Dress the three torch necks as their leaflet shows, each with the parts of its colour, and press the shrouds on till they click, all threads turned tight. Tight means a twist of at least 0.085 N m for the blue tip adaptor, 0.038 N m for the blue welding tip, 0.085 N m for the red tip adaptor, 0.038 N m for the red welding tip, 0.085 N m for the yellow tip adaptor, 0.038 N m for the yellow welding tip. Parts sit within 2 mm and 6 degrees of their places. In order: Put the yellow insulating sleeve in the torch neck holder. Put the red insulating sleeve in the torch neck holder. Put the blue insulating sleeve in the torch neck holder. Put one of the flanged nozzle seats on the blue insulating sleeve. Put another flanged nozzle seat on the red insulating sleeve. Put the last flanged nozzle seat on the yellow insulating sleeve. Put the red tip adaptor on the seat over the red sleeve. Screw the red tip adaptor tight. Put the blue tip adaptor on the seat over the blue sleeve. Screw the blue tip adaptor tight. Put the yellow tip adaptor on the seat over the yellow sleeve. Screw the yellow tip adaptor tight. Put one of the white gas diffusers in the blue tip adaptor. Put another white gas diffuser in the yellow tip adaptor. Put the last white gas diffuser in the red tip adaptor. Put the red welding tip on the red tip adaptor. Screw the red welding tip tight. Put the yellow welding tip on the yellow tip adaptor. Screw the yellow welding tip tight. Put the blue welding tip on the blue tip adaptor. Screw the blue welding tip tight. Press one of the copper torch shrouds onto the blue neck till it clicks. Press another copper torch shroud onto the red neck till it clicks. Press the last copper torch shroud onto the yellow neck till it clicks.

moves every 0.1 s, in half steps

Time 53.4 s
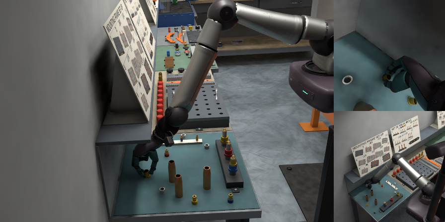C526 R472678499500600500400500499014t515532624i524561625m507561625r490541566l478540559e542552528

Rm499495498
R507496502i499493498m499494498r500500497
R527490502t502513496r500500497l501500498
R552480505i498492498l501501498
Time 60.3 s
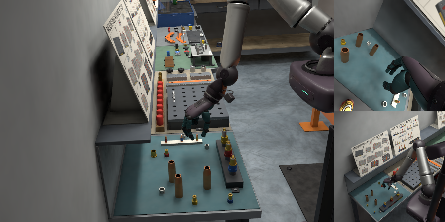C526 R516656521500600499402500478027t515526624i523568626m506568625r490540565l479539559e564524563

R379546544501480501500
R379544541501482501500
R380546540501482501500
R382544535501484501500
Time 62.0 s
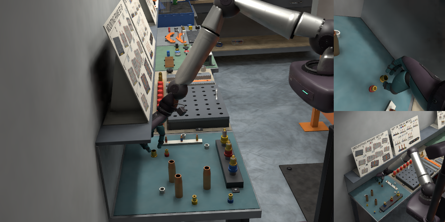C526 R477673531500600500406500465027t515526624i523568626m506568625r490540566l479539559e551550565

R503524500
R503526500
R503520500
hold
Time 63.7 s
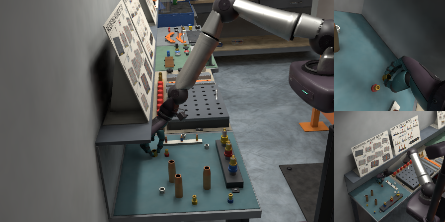C526 R478678531500600500406500465012t515533624i524559625m506560625r490540563l479539557e550554565

R506474500t501512497i498492498r500500497l501501498
R514448500l500500498
R537424501t502514495i498492497r500500497l500500498
R565416502l500500498
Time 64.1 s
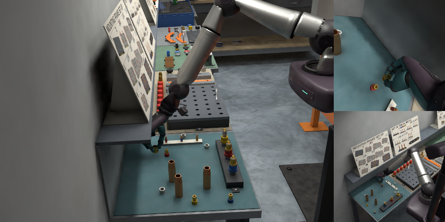C526 R480671531500600500406500465012t515532624i524559626m507560625r491540560l479540555e552548565

R593424505m499494497r500501497l500501498
R612440507m499493497l500501498
R623454507e564440544
R627462506t502514496r499501499l500501498
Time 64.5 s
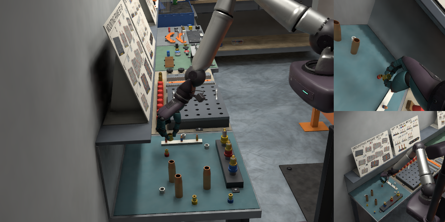C526 R496660532500600500406500465012t515533624i524559626m506560625r491541557l479541552e561534570

R627464506
R627464506
R627464506m500494498r500501499
R627464506
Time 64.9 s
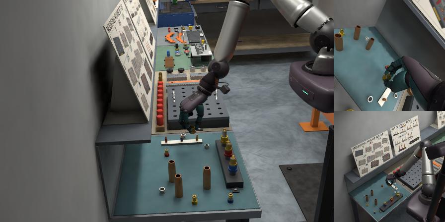C526 R517654533500600500406500465012t515532624i524559626m506559625r490542557l478542551e573526577

R627466506
R623470504
R610480505
R592490504e549494531
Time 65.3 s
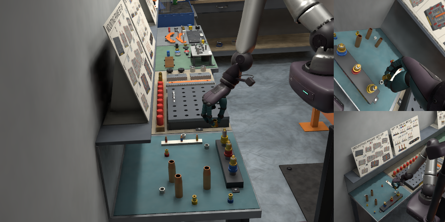C526 R538649534500600500406500465012t515532624i524559626m506560625r490542556l478542551e585520582

R561510503e522514532
R531524501
R511524500
hold
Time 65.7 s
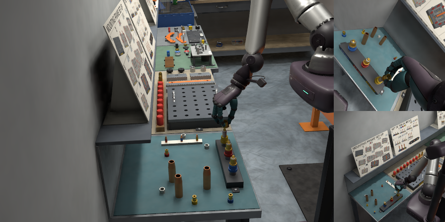C526 R545652534500600500406500465012t515532624i524559626m506560625r490542556l478542551e587523586

hold
hold
hold
R500500500
R499502499499500501500
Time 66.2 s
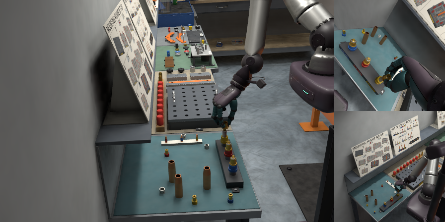C526 R545652534500600500406500465012t515532624i524559626m506560625r490542556l478542551e587524586

R499504499
R500508497
R501510499500500503500
R501514499
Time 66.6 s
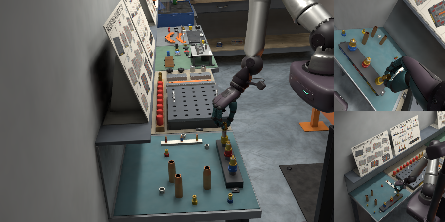C526 R545653534500600499406499465012t515532624i524559626m506560625r490542556l478542551e586526588

R503514500
R501514501
R503514500
R501514499
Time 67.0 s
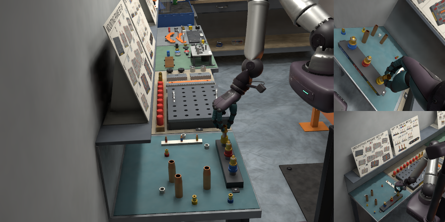C526 R545656534499600499406499465012t515532624i524559626m506560625r490542556l478542551e584529589

R501514499
R501514499
R503514500
R503514500
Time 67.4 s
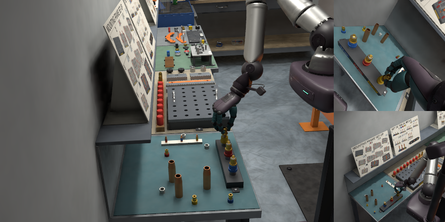C526 R545659534499600499406499465012t515532624i524559626m506559625r490542556l478542551e583532590

R501514499
R501514499
R501512499
R501508499
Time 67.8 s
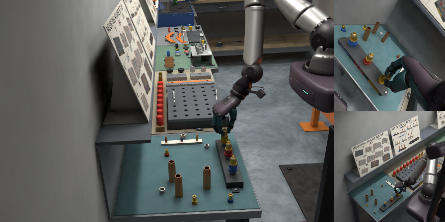C526 R545661534499600499406499465012t515532624i524559626m506559625r490542556l478542551e581534591

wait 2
Rt502512497i499493498m500495498r500501500
Rt501504499i499497499m500498499
R503498500500498500500t500499500i500501500m500501500r500499500
R503494500t500497500i500503500m500503500r500499500
R503472500500502500500t500496500i500505500m500505500
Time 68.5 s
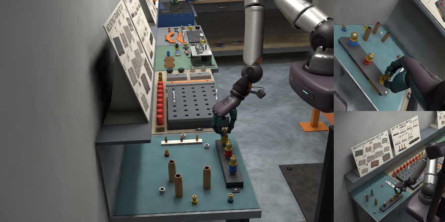C526 R545661534499600499407499464017t515530624i524561626m506561625r490542556l478542551e581534591

R497448500500506500500t500493500i500509500m500508500r500498502l501498502
R479428498500512500500t500496500i500507500m500506500r500499506l500498505
R456430495500518500500t500498500l500499504
R424464490500522500500i500501500r500500504l500499503
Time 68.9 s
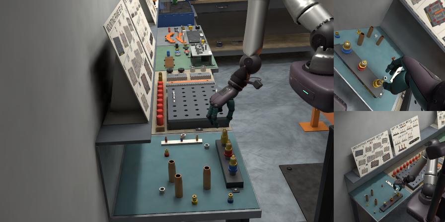C526 R540650534499600499404499471028t515525624i524568626m506568625r490540562l478540555e584523585

R398504489500524500500r500500502l500500503e436498442
R384536486500524497500r500500502e412534448
R380550487501526499500r500500502l500501503e408548450
R381554489501526499500r500500502l500500502e408552444
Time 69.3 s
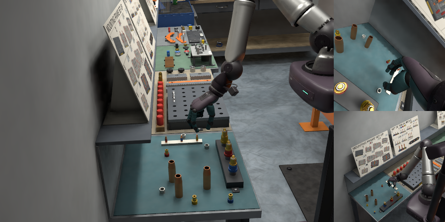C526 R521656532500600499401500485028t515525624i524568626m506568625r490540564l478540558e572525575

R383556490501524501500r500500502e414552439
R384554489501522501500e422554439
R387550489501518501500l501500501
R396542492
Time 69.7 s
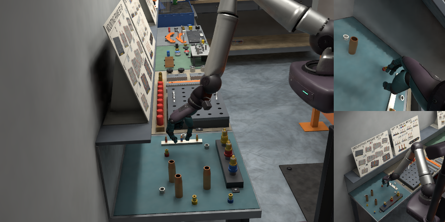C526 R501665530500600500400500497028t515525624i524568626m506568625r490540566l479539559e559534566

R410534495
R435530498
R460528499
R480520500
